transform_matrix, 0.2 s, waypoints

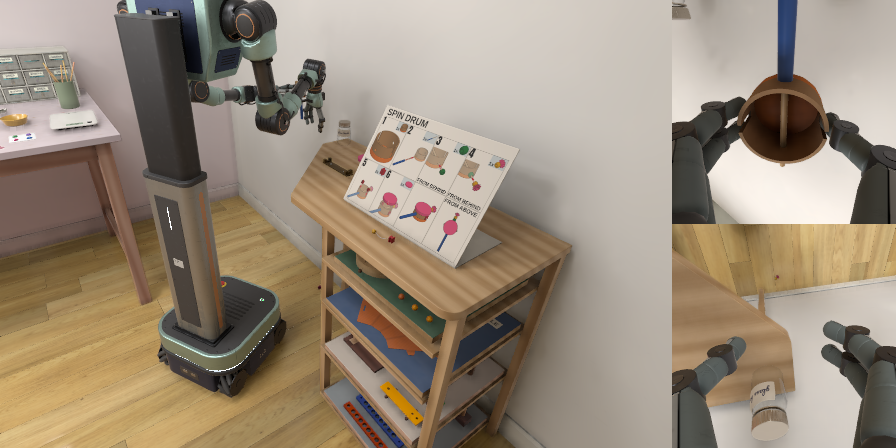R 480 -214 1008, 15 7 -99, 51 85 14, 69, tips 0 -44 146, 12 43 147, -12 42 146. L 649 -32 1097, 50 -86 10, 86 50 8, 65, tips 0 42 146, 12 -40 147, -12 -41 147. Base. Camera -1015 -1030 1544, 78 36 -52, 44 -90 3
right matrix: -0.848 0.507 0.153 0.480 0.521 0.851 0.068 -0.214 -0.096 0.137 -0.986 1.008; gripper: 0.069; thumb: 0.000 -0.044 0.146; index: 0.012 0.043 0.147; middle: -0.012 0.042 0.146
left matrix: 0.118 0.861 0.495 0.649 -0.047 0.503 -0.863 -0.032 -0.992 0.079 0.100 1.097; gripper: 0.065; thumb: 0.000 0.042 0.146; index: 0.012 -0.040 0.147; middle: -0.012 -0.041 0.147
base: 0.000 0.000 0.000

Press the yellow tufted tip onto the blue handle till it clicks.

right matrix: -0.848 0.508 0.152 0.481 0.521 0.851 0.068 -0.214 -0.094 0.137 -0.986 1.007; gripper: 0.070; middle: -0.012 0.043 0.146
left matrix: 0.116 0.861 0.495 0.650 -0.048 0.503 -0.863 -0.032 -0.992 0.077 0.100 1.097; gripper: 0.050; thumb: 0.000 0.022 0.143; index: 0.012 -0.026 0.146; middle: -0.012 -0.026 0.145
base: 0.003 0.003 0.003
